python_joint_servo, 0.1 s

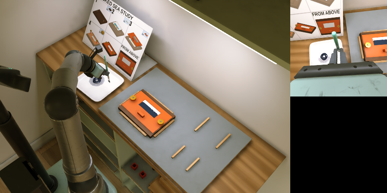R joints -58 6 -5 114 -43 45 81, 420 325 144, 60 -1 -80, -1 -100 0, 8. Torso joints 346. Base. Camera -104 -497 1203, 42 44 -79, 73 -69 0
arm.servo_j([-1.007, 0.107, -0.085, 1.991, -0.751, 0.778, 1.410])
arm.gripper.move(0.008)
torso.move(0.346)
base.move(0.000, 0.000, 0.000)

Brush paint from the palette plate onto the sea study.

arm.servo_j([-1.125, 0.219, -0.122, 1.876, -0.738, 0.819, 1.471])
arm.gripper.move(0.000)
